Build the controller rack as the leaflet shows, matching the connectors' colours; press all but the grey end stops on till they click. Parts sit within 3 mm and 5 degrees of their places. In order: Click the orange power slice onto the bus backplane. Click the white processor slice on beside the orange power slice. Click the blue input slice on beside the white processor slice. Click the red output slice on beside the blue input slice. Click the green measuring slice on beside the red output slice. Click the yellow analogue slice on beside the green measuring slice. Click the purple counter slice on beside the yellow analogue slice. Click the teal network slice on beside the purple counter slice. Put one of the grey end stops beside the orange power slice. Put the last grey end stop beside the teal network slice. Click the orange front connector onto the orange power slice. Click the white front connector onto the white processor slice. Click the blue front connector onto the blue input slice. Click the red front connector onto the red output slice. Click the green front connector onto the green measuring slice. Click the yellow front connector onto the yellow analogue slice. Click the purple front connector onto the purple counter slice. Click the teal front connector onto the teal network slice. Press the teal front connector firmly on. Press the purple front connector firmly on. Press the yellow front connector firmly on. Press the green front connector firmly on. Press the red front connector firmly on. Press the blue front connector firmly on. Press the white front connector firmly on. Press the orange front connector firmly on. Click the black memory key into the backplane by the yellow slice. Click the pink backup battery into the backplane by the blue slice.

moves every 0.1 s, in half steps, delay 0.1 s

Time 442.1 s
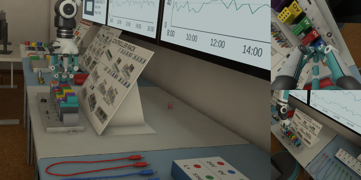C514 R438569551500600500466500594014t500485646i514495647m508512646r491512647l486495647e470411566

R500516498
R500518498l500499500
R500518500
hold
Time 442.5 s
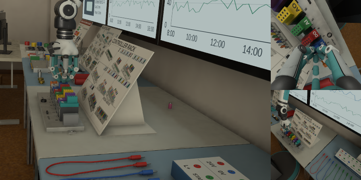C514 R438569550500600500466500594014t500485646i514496646m508512646r491512647l486497646e470412566

R500508500l500498501
R500500498
R500496498l500498501
R500492500i500499501l500499501
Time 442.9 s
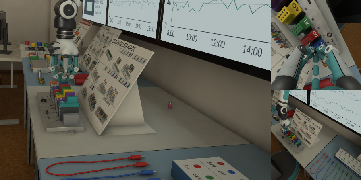C514 R438569551500600500466500594014t500485646i514495646m508512646r491512647l486495646e470411567

R496490506
R490490516i499500500l500501500
R486494532
R483498542
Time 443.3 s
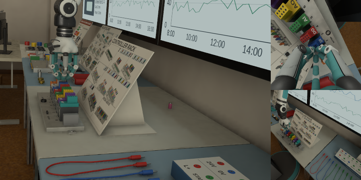C514 R437567554500600500466500594014t500485646i514495647m508512646r491512647l485495647e468410570

R488504532
R492508516
R496512504
R498514498
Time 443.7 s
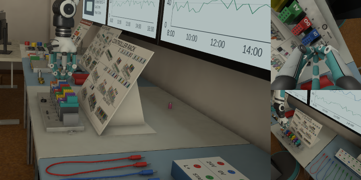C514 R435569560500600500466500594014t500485646i514495647m508512646r491512647l486495647e462410580

R500514498i501500500
R500518500
R500518500
R500516500i501499501
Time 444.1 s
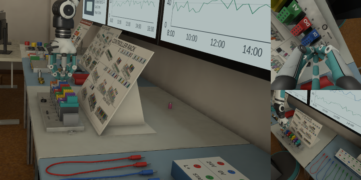C514 R435569560500600500466500594014t500485646i514496645m508512646r491512647l485496646e462411580

R500508500i501499502l500499502
R500500500
R500494498i501499502l500499502
R498492500
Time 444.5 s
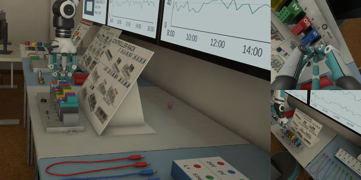C514 R435569560500600500466500594014t500485646i514495647m508512646r491512647l486495647e461411580

R496490506
R492490516i500501499l500500499
R486494532i499501499
R483500542
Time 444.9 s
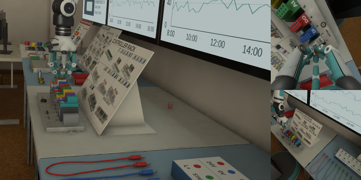C514 R434567563500600500466500594014t500485646i515495647m508512646r491512647l486495647e459408583

R488504532
R492506516
R498512504
R500514500
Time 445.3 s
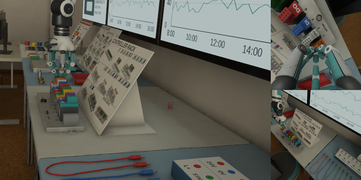C514 R431569569500600500466500594014t500485646i514495647m508512646r491512647l486495647e452408590

R500514498
R498518498l500500501
hold
Ri501498501
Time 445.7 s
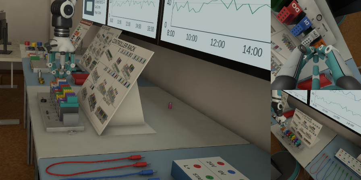C514 R432569569500600500466500594014t500485646i514496645m508512646r491512647l486496646e452410591

Ri501498502
hold
hold
R500508498l500500502
R500500498
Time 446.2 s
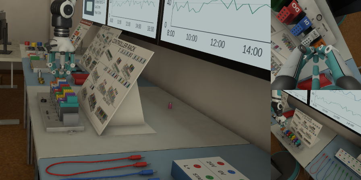C514 R432569569501600500466501594014t500485646i514496646m508512646r491512647l486495646e451410591

R498496498i501498502
R498492498l499500501
R498488496
R500488496i500501499l500500499
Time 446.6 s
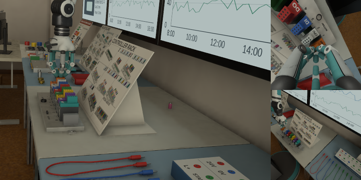C514 R432568570500600500466500594014t500485646i515494648m508512646r491512647l486495648e451408591

R500492498i499501499
hold
hold
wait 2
R498500496
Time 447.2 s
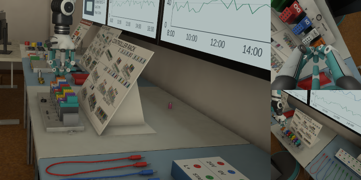C514 R432567570500600500466500594014t500485646i514495647m508512646r491512647l486495647e451407590

R498500494
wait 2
R500498498
hold
R500492498500504500500t500496500i504499499m503503500r498503500l496499500
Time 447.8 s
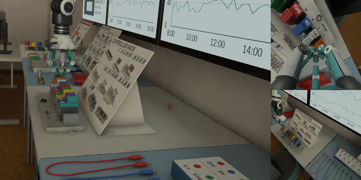C514 R432567569500600500466500594014t500485646i514495647m508512646r491512647l486495647e452407590

R500478500500510500500t500493500i507498499m505506500r496506500l493498500
R500472504500522500500t500490500i510497500m506508500r494508500l490497500
R502476510500542500500t500489500i511497500m507509500r493510500l489496500
R506486514500558500500t500489500i512496500m507510500r492510500l488496500
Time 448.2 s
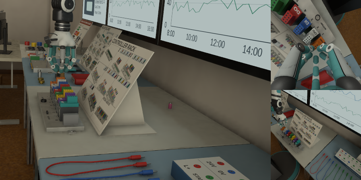C514 R432563570500600500475500597025t500479646i519493646m512517646r488516646l481494646e451403589

R508492516500568500500t500489500i512496500m507510500r492510500l488496500
R508496518500574500500t500489500i512496500m507510500r493510500l488496500
R508498520502574500500t500488500i512496500m507510500r493510500l488496500
R506502518502574500500t500489500i511497500m507509500r494509500l489497500
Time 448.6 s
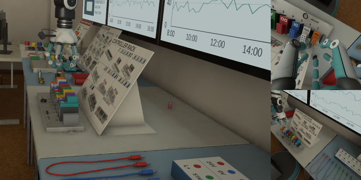C514 R434561574500600499524500597053t500465646i533489646m520528646r480528646l467489646e448399590

R508504516500576500500t500493500
R508504518500576500500
R508504518500574500500
R508504518500574500500r499501500
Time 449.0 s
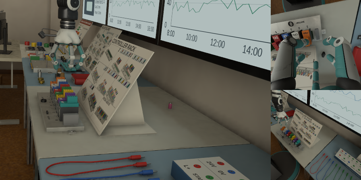C514 R435562578500600500573500568073t500455646i543486646m526536646r474536646l457486646e447399591

R508504518500574500500
R508504518500574500500
R508506518500576500500
R508506518500576500500
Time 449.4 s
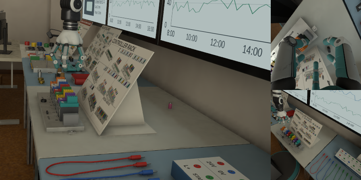C514 R437563583500600499598500518075t500455646i544486646m527537646r473537646l456486646e445400593

R508506520500574500500
R508506520500574500500
R510506522500574500500
R510508522500572500500
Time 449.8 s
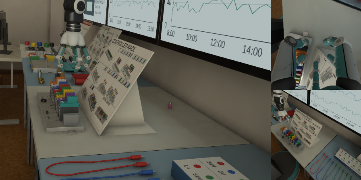C514 R439565588499600499592500461075t500455646i544486646m527537646r473537646l456486646e444401594

R512508522500570498500
R514510524498560500500
R518512528498548500500
R526516530498536500500
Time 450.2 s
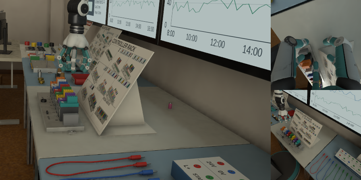C514 R442567593499600498561499421075t500455646i544486646m527537646r473537646l456486646e444403595

R534520530498522502500
R540522525496514502500
R540522515492518500500
R536522508490524498500
